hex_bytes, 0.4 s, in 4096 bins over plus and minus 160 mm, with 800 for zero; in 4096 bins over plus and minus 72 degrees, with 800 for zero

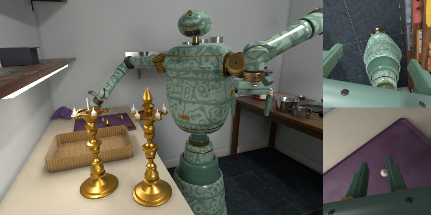R -553 436 1370, -70 71 7, 10 0 99, 29. L 323 239 711, 0 100 1, -99 0 11, 110. Base. Camera 523, -1 28 96, 100 3 0

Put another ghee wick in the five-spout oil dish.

7E3831840800800800BC7800800800800800800000800800800
